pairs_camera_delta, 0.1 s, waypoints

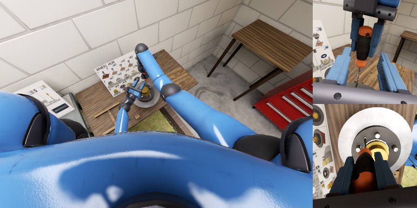R -82 -222 806, 1 39 92, 71 65 -28, 33. L -115 -162 767, 42 -83 37, 91 39 -17, 46. Base. Camera 917, 0 -40 -92

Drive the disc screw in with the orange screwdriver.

R: position x=+0 y=-1 z=+0 rotation rx=+0.0 ry=-0.9 rz=-2.1 grip=-33 | L: position x=+0 y=+0 z=-1 | base forward=+0 left=+0 turn_left=+0.0
